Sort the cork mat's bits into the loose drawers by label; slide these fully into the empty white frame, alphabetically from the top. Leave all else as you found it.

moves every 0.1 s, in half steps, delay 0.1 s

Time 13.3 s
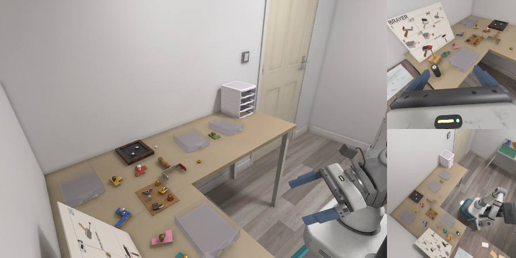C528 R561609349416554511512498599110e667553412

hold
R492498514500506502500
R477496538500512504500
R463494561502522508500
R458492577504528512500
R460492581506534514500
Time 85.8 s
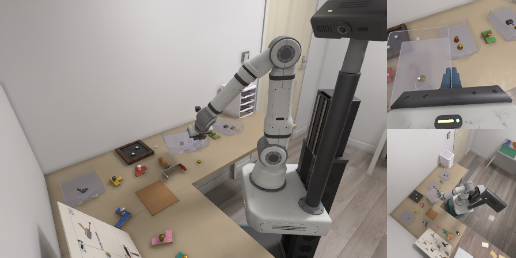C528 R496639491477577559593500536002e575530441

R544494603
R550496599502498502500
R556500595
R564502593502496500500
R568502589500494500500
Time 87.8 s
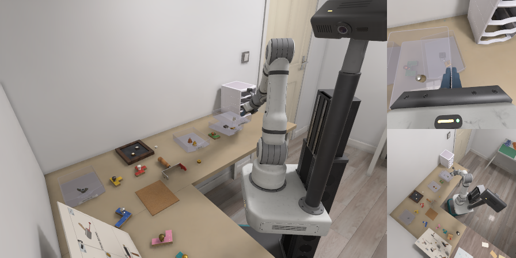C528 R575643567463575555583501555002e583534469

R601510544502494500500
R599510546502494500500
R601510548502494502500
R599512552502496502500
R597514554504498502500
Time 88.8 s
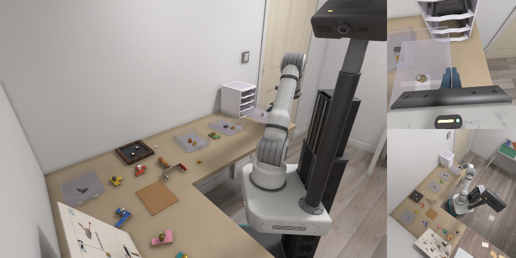C528 R625649592458573554579500562002e610553496

R557518553504500502500
R527520553506502502500
R501520548506502502500
R485516538504500502500
R484510524502500502500
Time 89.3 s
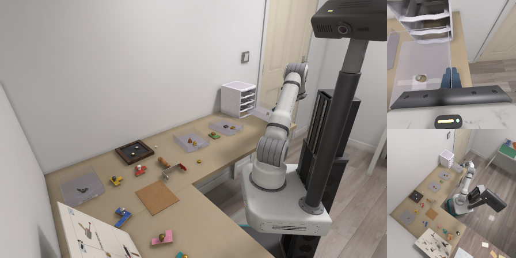C528 R637654606456570556579500562002e619566505

R490506512
hold
hold
hold
R494500504502502502500
R488504508
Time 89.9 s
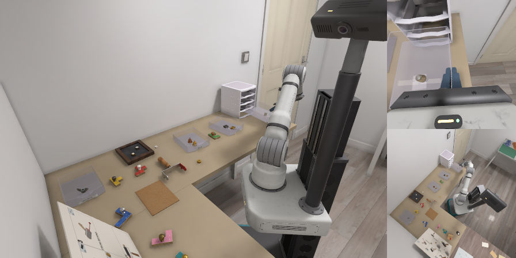C528 R635656609456570557579500562002e618568508

R484504514500502500500
R484502516
R488500516
R492500512
R494500510
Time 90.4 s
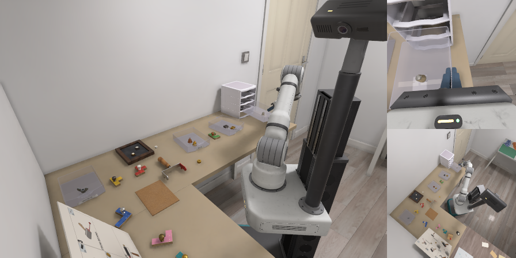C528 R631657612456569557579500561002e617568509

R494500508
R496502504
R498504502
R498504502
R498502502498500500500
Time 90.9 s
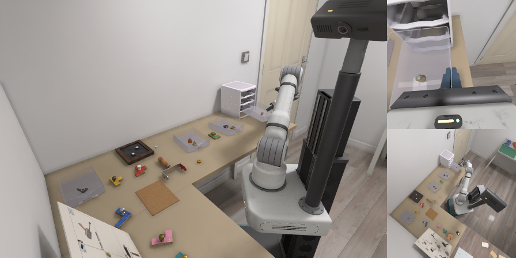C528 R630657614456569557580500561002e616569510

R496498504496500498500
R494492506496500496500
R492490510496500496500
R492492512494500496500
R490492514
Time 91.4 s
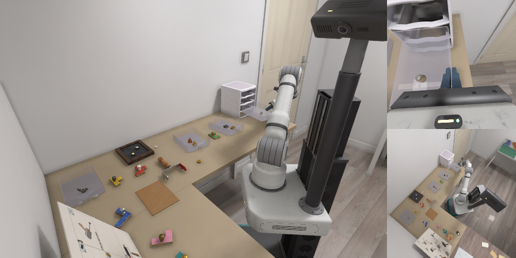C528 R629657615458571556579500561002e615569511

R488494516496500498500
R490494510
hold
R500498500
hold
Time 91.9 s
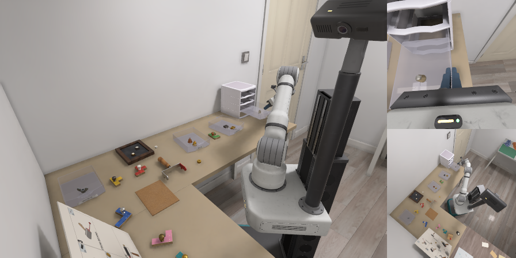C528 R627655618460574553579500561002e613570512

hold
R490498514498500500500
R479498528498500498500
R469498539498500498500
R469498539498500498500
R469498541
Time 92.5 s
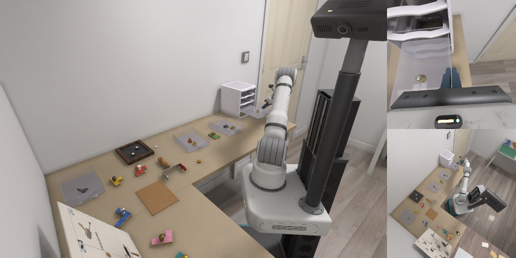C528 R623655623460575552579500561002e611572515

R467500541
R467498539
R471500535500500500517
R482498524
hold
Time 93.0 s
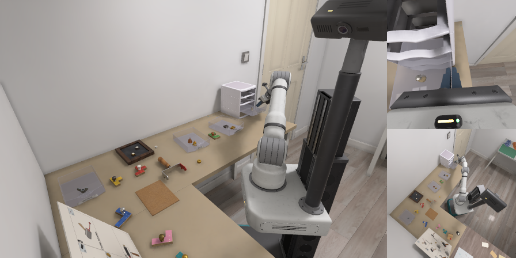C528 R616655633461576552580500561002e608578521

hold
R502498496
R510486486
R523468470502500502500
R535450455
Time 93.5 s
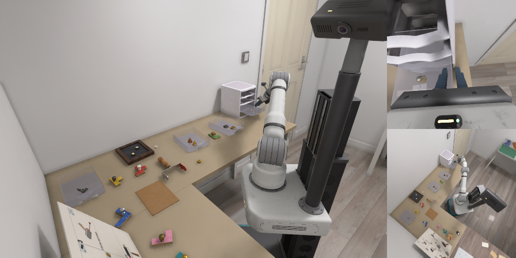C528 R616654633461576551579500561019e607578521

R541444443504500502500
R543452433504500504500
R542470425506500506500
R533512429
R519546442502500502500
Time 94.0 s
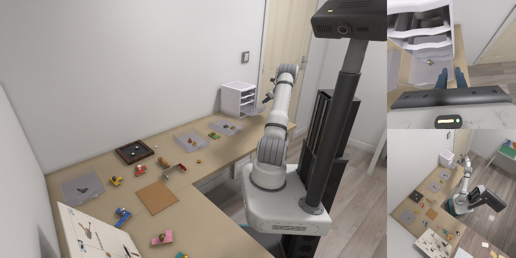C528 R625643618459573554580500561019e611565509

R494558480
R474546517
R461526543
R461510549
R463500549
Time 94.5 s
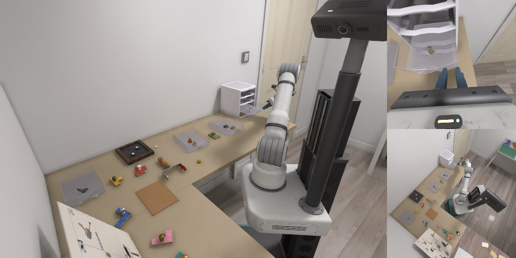C528 R625653614458572555580500561019e612566510

R461498549
R461500549
R461500549
R465500545
R469500541
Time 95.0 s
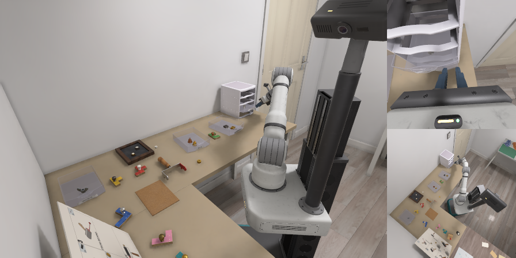C528 R614653628458572555579500561019e607572517

R477500528
R486498518
hold
hold
R500500500
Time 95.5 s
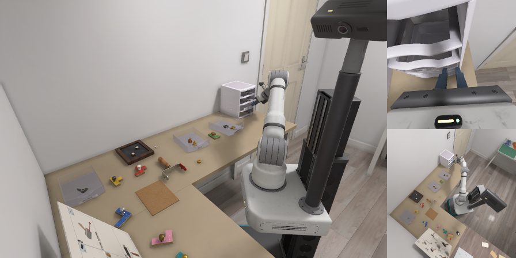C528 R609653634458572555580500561019e605576520

hold
hold
R512494476
R519488448498500500503
R500486420494500498500
R464494409490498496500
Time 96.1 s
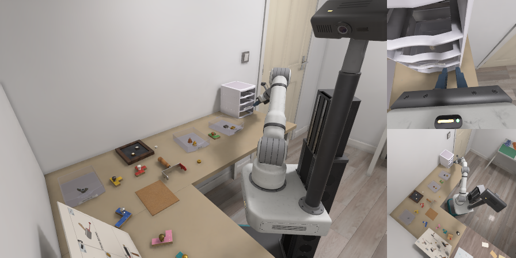C528 R611652628458572555580501560020e606572518

R430500409490498496500
R418500414490500496500
R408500424492500496500
R403500432492500496500
R399500436494502498500
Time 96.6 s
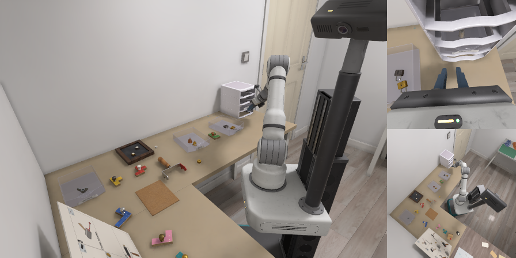C528 R593652607461578549580502561022e596555505

R399498440496502498500
R397498442496502498500
R397498444496502498500
R397498446498502498500
R397498446500502498500
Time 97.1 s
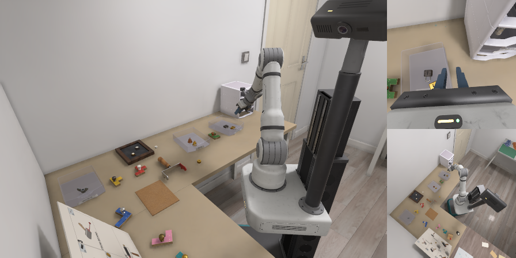C528 R567651592464580548581502559022e583545494

R397500444500502498500
R397500442498504498500
R399498442
R401498440500502498500
R403500438
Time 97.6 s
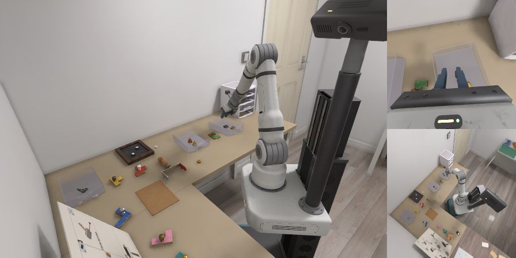C528 R541651577466581548583501556022e572539484

R403498434500502500500
R405500434500502500500
R405498432502502500500
R407500428
R410500426
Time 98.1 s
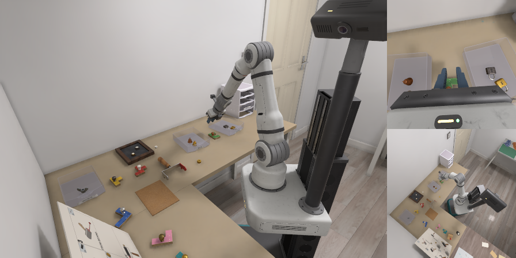C528 R520651563468581550584499555022e563536474

R412500424502502502500
R414500422
R414500420502500502500
R418502418502500502500
R420504418504500504500
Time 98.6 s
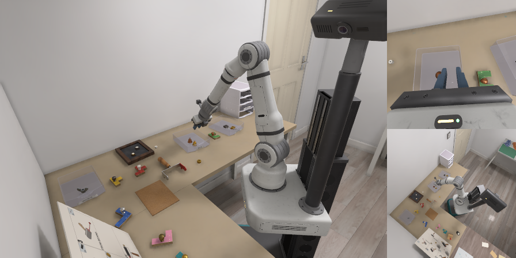C528 R495651541468579552584499554022e556535465

R422504416
R430504423502498504500
R439506435502498502500
R457514459502498502500
R470520483
